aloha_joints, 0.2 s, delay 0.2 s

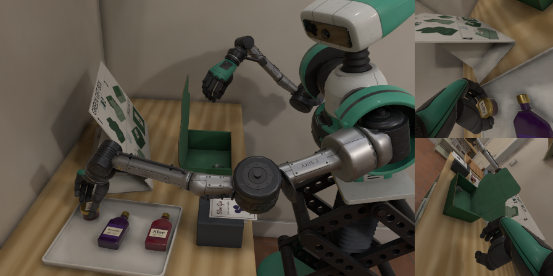R joints 7 46 34 126 86 -91 -46, 424 -333 143, 27 0 -96, 49 86 14, 30, tips 15 25 124, 21 69 125, 4 70 125, -12 70 122, -28 72 109. L joints 83 23 -58 45 81 -63 -69, 733 178 36, 29 18 -94, -28 95 9, 43, tips 15 -17 125, 21 -75 125, 4 -76 126, -12 -75 122, -27 -76 109. Torso joints 177. Base. Camera 432 921 671, 1 -87 -49, -100 -4 4
[1.441, 0.406, -1.013, 0.791, 1.407, -1.091, -1.205, 0.45, 0.015, -0.017, 0.125, 0.021, -0.075, 0.125, 0.004, -0.076, 0.126, -0.012, -0.075, 0.122, -0.027, -0.076, 0.109, 0.115, 0.798, 0.589, 2.200, 1.499, -1.592, -0.794, 0.31, 0.015, 0.025, 0.124, 0.021, 0.069, 0.125, 0.004, 0.070, 0.125, -0.012, 0.070, 0.122, -0.028, 0.072, 0.109, 0.177, 0.000, 0.000, 0.000]

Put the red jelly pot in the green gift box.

[1.441, 0.408, -1.013, 0.795, 1.406, -1.092, -1.203, 0.27, 0.017, -0.034, 0.121, 0.021, -0.066, 0.123, 0.004, -0.071, 0.124, -0.012, -0.070, 0.122, -0.027, -0.072, 0.109, 0.114, 0.798, 0.590, 2.201, 1.499, -1.592, -0.794, 0.31, 0.015, 0.024, 0.124, 0.021, 0.069, 0.125, 0.004, 0.070, 0.125, -0.012, 0.070, 0.122, -0.028, 0.072, 0.109, 0.176, 0.000, 0.000, 0.000]
